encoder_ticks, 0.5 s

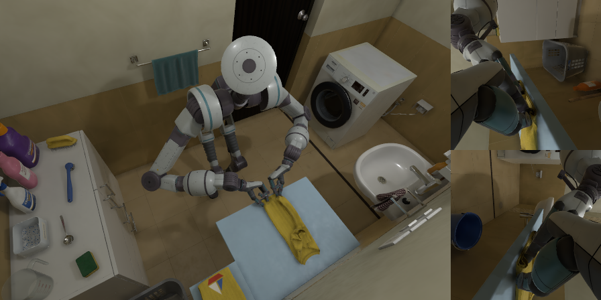R joints 40 46 -35 137 45 -44 -70, 557 -41 819, 82 22 -54, -27 96 -2, 9, tips 21 38 153, 23 80 156, 9 54 93. L joints 36 49 -31 137 50 -40 -73, 556 64 822, 81 -23 -53, 26 97 -2, 0, tips 21 -55 152, 25 -68 155, 9 -56 78. Torso joints 385. Base. Camera 864 -553 2055, -48 32 -82, 48 88 6
2501,2575,1648,3604,2559,1551,1253,9,21,38,153,23,80,156,9,54,93,2463,2602,1694,3605,2614,1588,1222,0,21,-55,152,25,-68,155,9,-56,78,385,0,0,2048

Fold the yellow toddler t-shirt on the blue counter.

2502,2574,1647,3602,2557,1548,1252,0,21,47,154,24,75,155,8,54,93,2464,2602,1693,3602,2614,1586,1221,0,24,-79,141,29,-40,143,9,-56,78,384,0,0,2048
